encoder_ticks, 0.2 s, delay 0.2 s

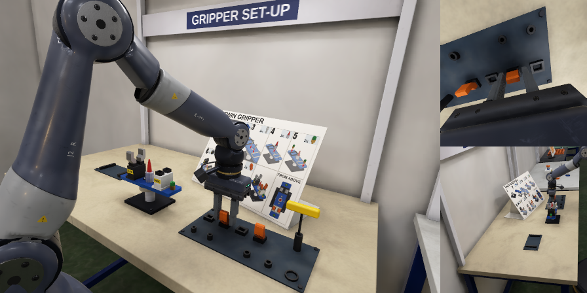R joints 20 26 92 0 62 160, 449 -142 31, -1 1 -100, 1 100 1, 36. Torso joints 406. Base. Camera -42 -423 373, 82 51 -26, 54 -84 5
2279,2346,3098,2051,2753,3869,36,406,0,0,2048

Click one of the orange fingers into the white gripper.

2278,2347,3097,2051,2752,3870,1,406,0,0,2048
